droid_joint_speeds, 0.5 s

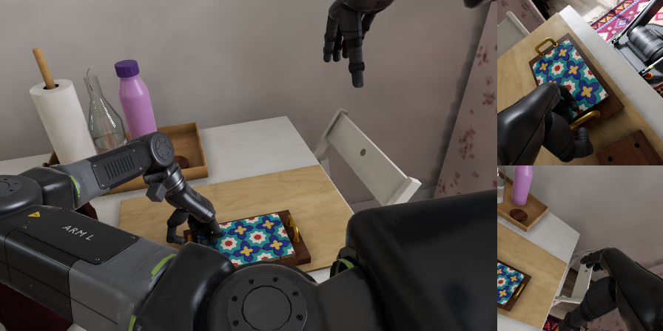R joints 130 14 -77 97 -93 102 -98, 437 22 409, 0 0 -100, 100 0 0, 96, tips 15 -12 123, 21 106 124, 4 106 125, -13 107 122, -28 104 102. L joints 103 59 -111 91 115 -70 -62, 449 318 50, -15 29 -95, 0 96 29, 17, tips 17 -24 106, 17 -70 107, 7 -44 74, -10 -40 63, -21 -39 59. Torso joints 205. Base. Camera -105 247 621, 82 -9 -57, -15 -99 -6

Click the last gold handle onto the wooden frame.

[0.00, 0.00, 0.00, 0.00, 0.00, 0.00, 0.00, 0.00, 0.000, 0.000, 0.000, 0.000, 0.000, 0.000, 0.000, 0.000, 0.000, 0.000, 0.000, 0.000, 0.000, 0.000, 0.000, 0.14, 0.00, -0.01, 0.03, 0.05, -0.10, 0.06, 0.82, 0.000, 0.000, 0.000, 0.000, 0.000, 0.000, 0.000, 0.000, 0.000, 0.000, 0.000, 0.005, 0.000, 0.000, 0.000, 0.001, 0.000, 0.000, 0.000]
